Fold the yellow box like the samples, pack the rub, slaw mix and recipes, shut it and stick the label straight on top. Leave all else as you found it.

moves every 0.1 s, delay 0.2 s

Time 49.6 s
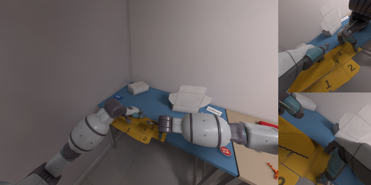C533 R540658363500600501545499590096t521499653i530615655m506615654e627573286 L487633367504600504440506420000t583382598i533399630m507394638e389637286 E515533

L510451516512500491500
L516461527514500490500
L522471537513500490500
Rt501503500i500499499 L527484544510500492500
L530492548507500495500
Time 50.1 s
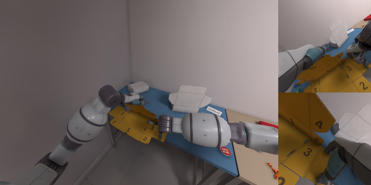C533 R540658363500600501545499590096t521499653i530616655m506615654e627573286 L491608374515597521442526422000t583382598i533399630m507394638e393634295 E515533

L531498550505500497500
Rt501502500i500501500 L530500549
L527502545
L524503541500500500500
L522505537499500501500
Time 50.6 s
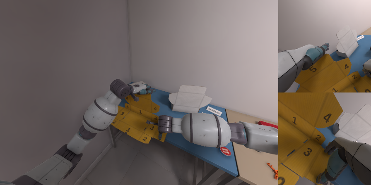C533 R540658363500600501545499590096t521499653i530615654m506614654e627573286 L506602396523592531445538426000t583382598i533399630m507394638e407632305 E515533

L520502533498500502500
L518492529
L512480522499500501500
Rt501502501 L503470510499500501500
L491466495499499501500
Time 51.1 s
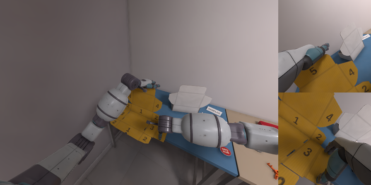C533 R540658363500600501545499590096t521499653i530616654m506614654e627573286 L516601413521594528444535425000t583382598i533399630m507394638e419626317 E515533

L477469479e488493503
R500506498 L469475468499500501500
R499500497 L465477463
R499492497 L465476463498500501500
R499485497 L466476462
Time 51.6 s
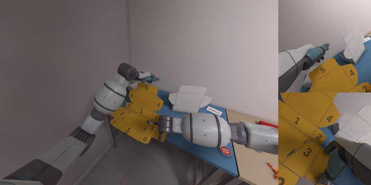C533 R540658363500600501545499590096t521499653i530616654m506615654e627573286 L510586408520594527444534424000t583382598i533399630m507394638e417620321 E515533

R499482498t500499500i500501500m500501500 L470479466498500501500
R498490497e500492502 L481489478
hold
hold
hold
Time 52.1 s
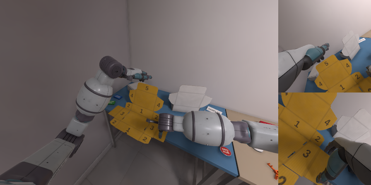C533 R539652361500600501545499589096t521500653i530616654m506616655e628570286 L495575391519595527444533424000t583382598i533399630m507394638e405618319 E515533

L501501501
hold
hold
L499502498
L499502498
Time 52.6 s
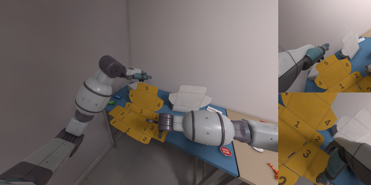C533 R539652361500600501545499589097t521500653i530616654m506616655e627570286 L495575391519595525443532424000t583382598i533399630m507394638e405618318 E515533

hold
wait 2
Lt501501501i500500501
Lt511516511i500496510m500499502
Lt512553534i498486521m500493507
Lt486588550i498477521m500487512
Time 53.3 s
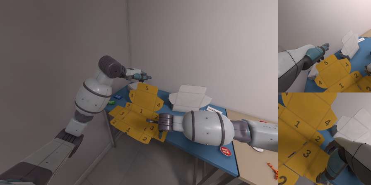C533 R539652361500600501545499589097t521500653i530616654m506616655e628570286 L494576390519595525443532424000t583382598i533399630m507394638e405618318 E515533

Lt437606541i498476510m499480513
Lt431578520i498492502m499487507
Lt457543501i499497500m499493503
Lt487518496m500496501
Lt492507498m500497501
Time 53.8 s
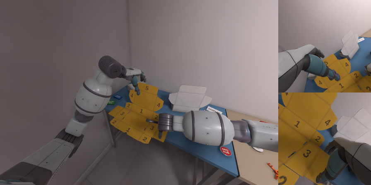C533 R539652361500600501545499589097t521500653i530616654m506616655e628570286 L494576390519595525443532424105t541497656i530371653m506373653e405618318 E515533

hold
hold
Lt498500500
hold
hold
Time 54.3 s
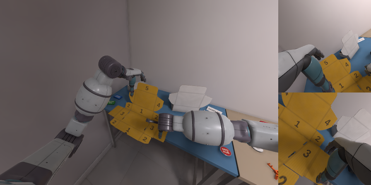C533 R539653361500600501545499589097t521500653i530616654m506616655e628570286 L494576390519595525443531424119t522514652i530370653m506370654e405618318 E515533

R488498499499495500500i500497500m500499500 L493511495t500499500i500505501m500501500
R477496498499489500500t500504500i500494500m500495500 L486522489502500499500t500495501i500509501m500505500
R475496503500483500500t500507500i500491500m500492500 L481530486503500498500t500493501i500510501m500508500
R482497510500481500500t500510500i500490500m500490500e499491504 L479529485503500497500t500491501i500510500m500510500
R488498515500480500500t500511500i500490500m500490500e500488503 L481529486502500498500t500490500i500510500m500511500
R489499516499480500500t500510500i500494500m500495500e500488503 L483530486502500498500t499489500i500510500m500511500e481521461
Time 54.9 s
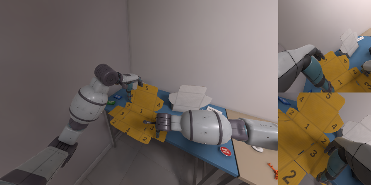C533 R531651361501600501529499596084t522505653i530608654m506610655e626569288 L489584387520594528444535425109t522507653i530381655m506376654e399624310 E515533

R489500515499480500500t500503500i500495500m499495500e500490502 L483530487502500498500t499489500i500510500m500511500e481520459
R489499515500480501500t500503500m499496500e499490503 L482530487502500498500t500490500i500510500m500510500e481518458
R488499515500480501500t500503500 L481529487503500498500t500489500i500511500m500510500e481515458
R489499515500480501500t500504500i500497500 L481529486t500489500i500511500m500511500e482514456
R489499515500480500500t499500500i500500501 L482529486503500498500t500489500i500511500m500511500e483512455
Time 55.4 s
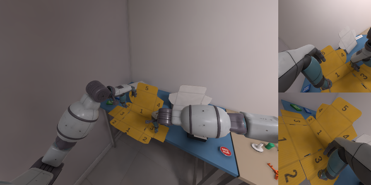C533 R525651369501600500495500600064t522515654i530599654m505600655e625564290 L480598380524592532446540426075t521491653i530398655m506394654e388634290 E515533

R489498516500480500500t500501500i500501500 L482528487503500498500t500490500i500510500m500511500e484510455
R489500515499480501500 L482531487502500498500t500491500m500511500e485510453
R488498516499480501500 L482530487502500498500t500491500i500505500m500511500e487508454
R489498516499480500500 L483530488503500498500t500491500i500505500m500505500e489506454
R488500515499480500500 L485532488503500498500t500497500m500503500e491506455
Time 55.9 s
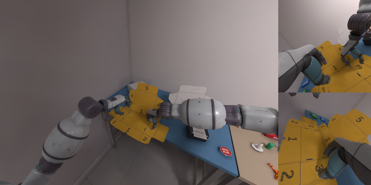C533 R520651377501600499461501592061t521517653i530599654m505599655e622558294 L471613374527589536447545428042t521475653i530413655m506412655e380640268 E515533

R489499515500480500500 L486531490503500498500t500497500i500502500e493505457
R489498515500480501500e484490513 L488531491503500498500t500497499i500503499m500503499
R489499515500480501500e484497512 L490532492504500497500t500499500i501500500m500501500
R489502514499481500500e484507511 L492532493504500497500t500499500i500499500
R492511512499485500500e486516508 L493532494504500497500
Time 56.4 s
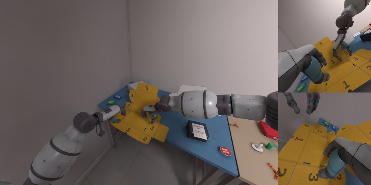C533 R514650384501600499432501573061t521518653i530599654m505599655e615549300 L464628369530586541449551431029t521467653i530418654m506417654e375643246 E515533

R494520508500489500500e489522505 L495531496504500497500
R498523503e493520503 L496532497504500497500
R499519501500498500500e496514501 L498532498505500497500
R500512500e497508500 L499531497505500496500
R500511499e498506500 L499532497505500496500
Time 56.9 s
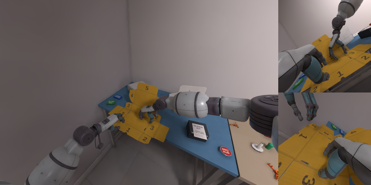C533 R511657388501600499419502558061t521518653i530599654m505599655e609556304 L461644366535581547451558435030t521467653i530417654m506417655e374643230 E515533

L499531499504500496500
R501510499 L499530502504500497500
Rt500499500i500501501m501501501 L502521507
L505514510502500499500
R501510499 L507506512
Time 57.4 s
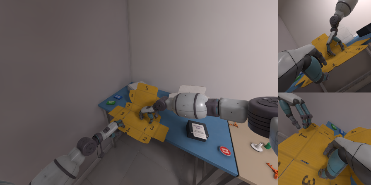C533 R510658390500600500419500558060t521517653i530598654m505598654e608558305 L461659367540575553455566440030t521467653i530417654m506417655e370640226 E515533

Ri500503501 L506502512
L506500513
L506500512
Ri501504501m500502500 L504500509
hold
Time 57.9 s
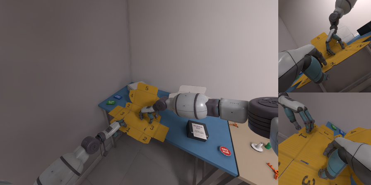C533 R510658390499600500419500558060t521517653i529597655m506598655e608559305 L464661372540574554455567441030t521467653i530417654m506417655e371641230 E515533

Rt500501500
Ri501505500
hold
Rm500499500
Ri501505501
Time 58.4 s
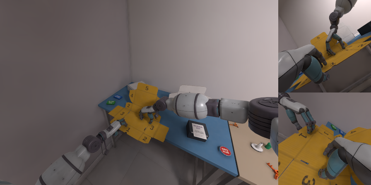C533 R510658390499600500419499558061t521517653i530597655m506600655e608559304 L465661373540574554456567441031t521468653i530417654m506417655e372642232 E515533

L500500504
hold
Ri500506500m500499500 L501500504
hold
Lt500498500
Ri501506501
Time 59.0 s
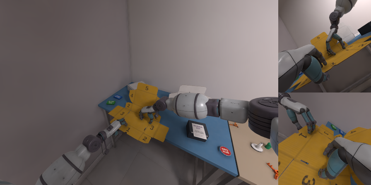C533 R510658389499600500419500558061t521517653i530598655m506599654e608559304 L465661374540574554456567441031t521468653i530417654m506417655e372642232 E515533

L500499502499500500500
R501510499500500499500 L499491502498500501500
R501510499500500500500i501507501 L499482503496500503500t500497500
L501476506495500504500
Rt500499500i500506500 L503475508493500505500
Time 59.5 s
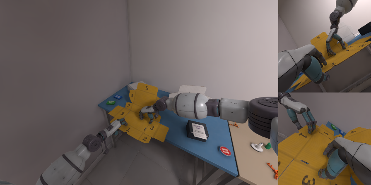C533 R510658389500600500419500558061t521517653i530598655m506599654e609559304 L465661374540574553456567440031t521468653i530417654m506417655e373642233 E515533

L505476511493500505500t501495499
L507478514493500505500e517509528
L510482517493500505500t501494499e517507533
Rt500498500 L512484519493499505500t501493498
Ri501504500 L513488522493500506500t501492498
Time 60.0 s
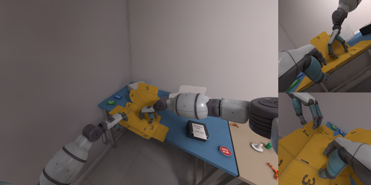C533 R511658389499600500419499558061t522518653i530600655m506599654e609559304 L466649377534583545451556434033t521470654i530417654m506417655e380647240 E515533

R500511498t499498500 L514493522492500506500t501491498
L514497524492500506500
Rt499497500i501501500 L514501522493500505500t502492498
Rt499497501i501500501 L512504520494500505500t502492498
Ri501499501 L510506516495500504500
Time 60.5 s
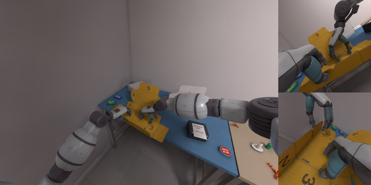C533 R511658390499600500419499559062t522518653i530602654m506598654e609559304 L472644386526590534446543427032t520469653i530417654m506417655e388647260 E515533

Ri501498501m500501501 L509507513495500503500t502494499
Ri501498500m500501500 L508509511496500502500t502495500
L507510511496500502500
Ri501498500 L507510510497500502500t502497500
Rt500499500i500499500m500499500 L504508507498500502500t502500500
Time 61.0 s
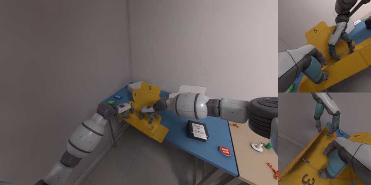C533 R511658390499600500419499559063t521517653i530601655m506599655e609559304 L476646394520594526444533424027t521464652i530417654m506417655e393646272 E515533

Rt501504500i500497500m500498500 L502506502500500501500
Rt501508499i500495499m500497499 L495499492503500498500t501502501
L489493482507500494500t500503501
Rt501506500i500495500m500499500 L484493474509500493500t500503501
Rt501505500m500501500 L482496472510500493500e481506450
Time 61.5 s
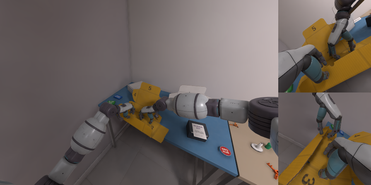C533 R510658389499600500419500559062t521517653i530601655m506597654e608559304 L477647395518595525443531424026t522463652i530417654m506417655e394646274 E515533

Rt501503500i500497500 L482501471509501493500t501501500e482504448
Rt501502500m500501500 L482502471508501493500e481501448
Ri500498500 L481495470505500496500t500501500e479495457
Rt501501500 L482487472503500498500t499500500e479492468
Ri500499500m500501500 L489488482
